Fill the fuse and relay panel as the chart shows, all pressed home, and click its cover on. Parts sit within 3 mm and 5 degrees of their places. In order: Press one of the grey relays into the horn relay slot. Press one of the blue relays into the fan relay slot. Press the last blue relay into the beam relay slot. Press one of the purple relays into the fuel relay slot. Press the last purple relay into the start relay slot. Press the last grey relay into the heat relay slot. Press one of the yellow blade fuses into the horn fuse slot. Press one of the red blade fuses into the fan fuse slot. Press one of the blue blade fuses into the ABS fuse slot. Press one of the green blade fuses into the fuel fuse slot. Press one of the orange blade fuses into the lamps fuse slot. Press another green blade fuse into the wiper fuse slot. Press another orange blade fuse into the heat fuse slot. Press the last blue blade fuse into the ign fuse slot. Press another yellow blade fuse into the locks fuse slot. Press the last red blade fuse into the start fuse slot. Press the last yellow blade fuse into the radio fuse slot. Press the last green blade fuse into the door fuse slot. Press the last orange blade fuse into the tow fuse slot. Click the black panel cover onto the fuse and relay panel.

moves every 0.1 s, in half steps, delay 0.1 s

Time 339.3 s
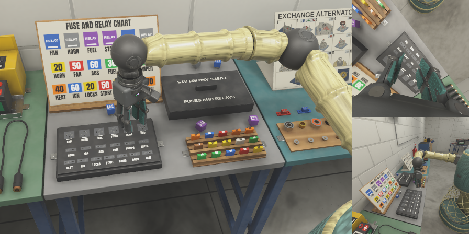C546 R480691426501600499429500430041e594647457

R484548615
R486548618501498503500e502536507
R486550618501496503500
R485550613502496501500
R484552609
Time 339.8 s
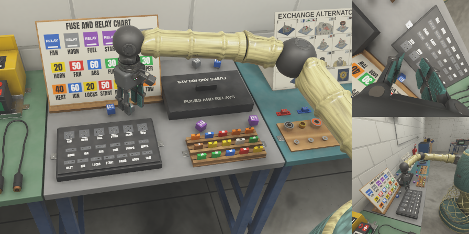C546 R476705457501600499431500428041e596656459

R484548596502498501500
R488548578
R492542554503498503500
R494534530
R496518511
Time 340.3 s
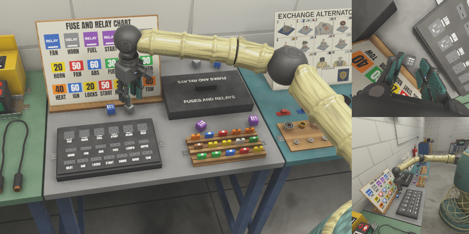C546 R474717478501600499432500427041e592662458

R496504501
hold
hold
hold
hold
hold
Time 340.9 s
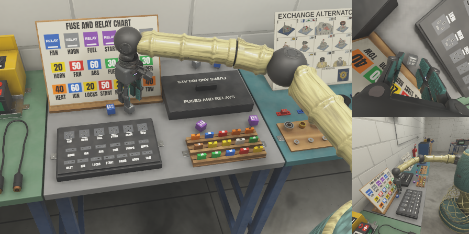C546 R473719479500600500432500426041e591663458

R497498497
hold
hold
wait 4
R499516497500498500495
R497532495
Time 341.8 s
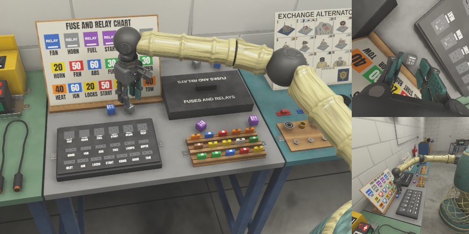C546 R473719479500600500432500426041e591663458

R497540495
R499534497
R499524497e496520501
R499514497
hold
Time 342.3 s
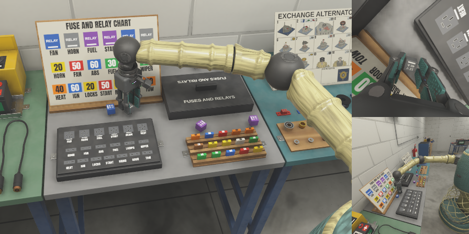C546 R472728478500600500433500426036e591668458

hold
R500498500500500500464
hold
hold
hold
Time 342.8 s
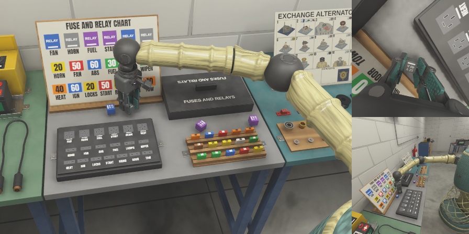C546 R472729478500600500433500426027e591668458

hold
hold
R497472497500504500500
R492444491500510500500
R477430475500518500500
R458438456501528498500
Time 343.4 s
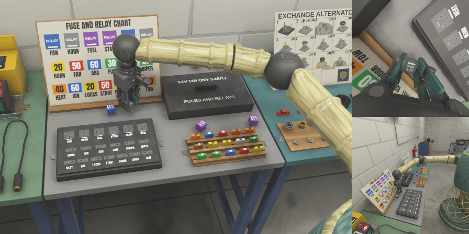C546 R471723477500600500430500428027e590665458

R435456436501536498500
R419472420500542500500
R410488410500544500500
R411498413500542500500e417504451
R421508423500538500500
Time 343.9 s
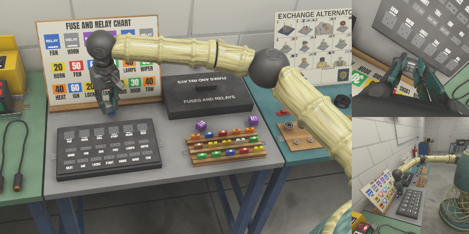C546 R454712460501600500410501456027e573659449

R433516435499534502500
R456522456501522503500
R474526472501510503500
R488518485
hold
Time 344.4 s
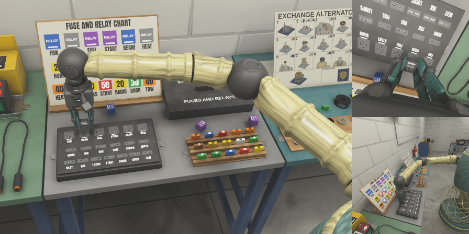C546 R439717444500600500402500479027e559662439

hold
hold
R501500503
hold
R501500503
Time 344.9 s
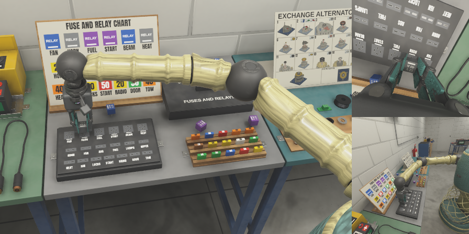C546 R438718444500600500402500479027e558662439

hold
R502500501
hold
hold
hold
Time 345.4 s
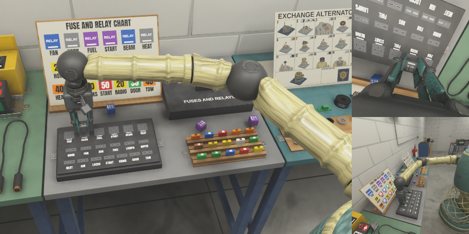C546 R439718444500600500402500479027e559662439

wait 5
R499498497
hold
hold
hold
R499504497
R497508495
R497510495
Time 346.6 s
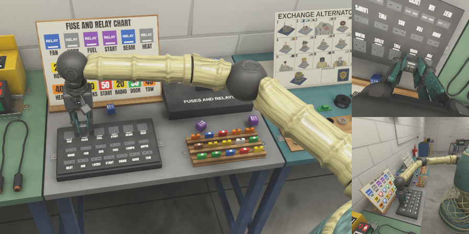C546 R438718444500600500402500479027e558662439

R499510497
R500512500
R500510500
R500512500
hold
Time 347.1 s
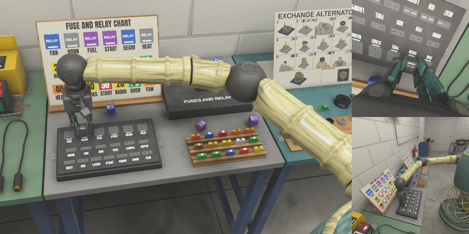C546 R438720443500600500402500479027e558663439

hold
R500500500
R500490500
R500488500
hold
R500496500
hold
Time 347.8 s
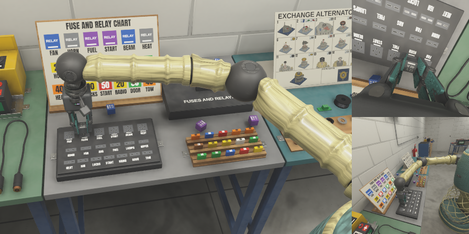C546 R438718443500600500402500479027e558663439

hold
hold
hold
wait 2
R502504501
R501508503498500499500
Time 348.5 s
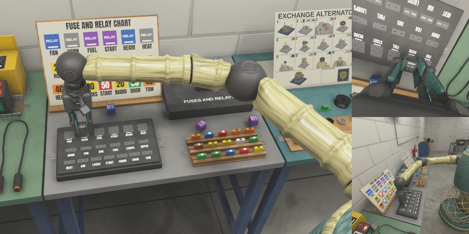C546 R438718443500600500402500479027e558662439

R501510503
R500508500
R500508500
R500510500
hold
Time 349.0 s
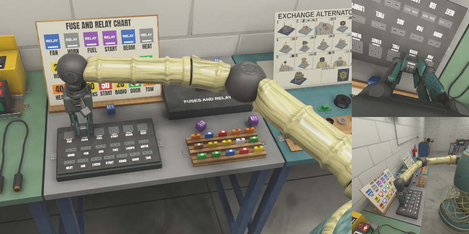C546 R438721444500600500402500479027e558664439

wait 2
R501518498
R501528498
R500534500
R500538500
R500540500
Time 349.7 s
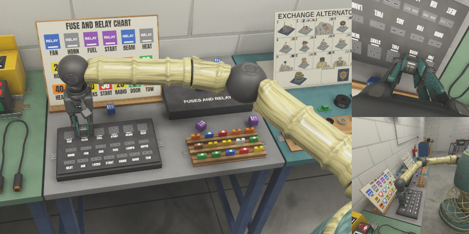C546 R438722444499600500402499479027e558664439

hold
R500522500
R500508500
R500502500
R500496500
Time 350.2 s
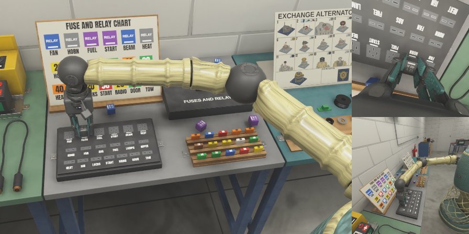C546 R438723444500600500402500479027e558665439

hold
hold
R501496498500500500510
R501496498500500500509
hold
R500500500
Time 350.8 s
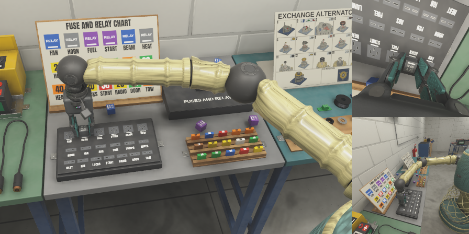C546 R438722444500600500402500479036e558664439

R500488500
R500464500
R505452510500512500500
R514460526500532500500
R524474542500550500505
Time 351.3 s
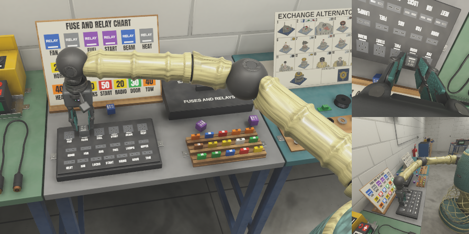C546 R439715445500600500401500486036e558661439

R526484547500560500500
R527490545500564500500
R528496548501566498500
R528500549501564498500e521504513
R528500549500564500500
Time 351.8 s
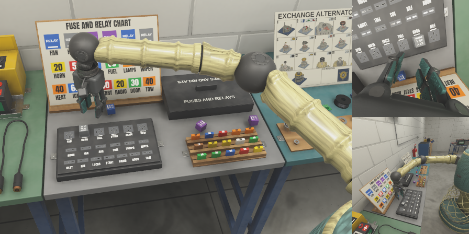C546 R446712458501600500409501542041e564658443

R526502547500564500500
R526504547500564500500
R527510545500562500500
R526518547500564500500
R521526537500554500500
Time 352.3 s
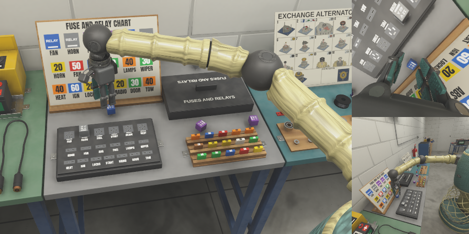C546 R453713471500600499449501586041e570659447

R513532523503536499500
R507526511503518499500
R503514503
hold
hold
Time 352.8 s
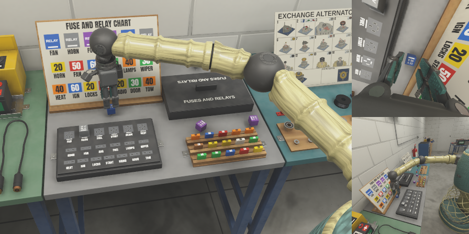C546 R456720476501600500470500596041e572662449

hold
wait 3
R500514500500500500495
R500530500
R500538500
R498534499
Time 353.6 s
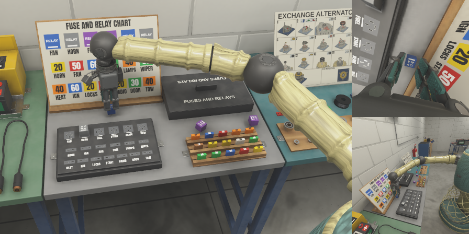C546 R456724476501600500470500595036e572663449

R499522497
R501512498
R502506501
hold
R500500500500500500464
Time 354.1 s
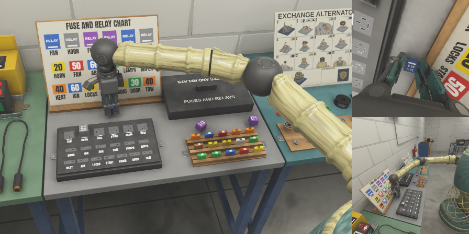C546 R456728476501600500470500595036e572666449

hold
hold
hold
hold
hold
R499474497500494500500
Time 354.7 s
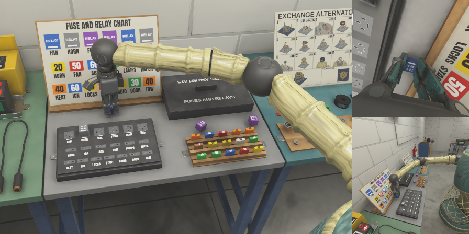C546 R456728476501600500470500595027e572666449

R496448494500484500500
R488432485500466500500
R479432476500448500500
R468444464500440500500
R458458454500440500500
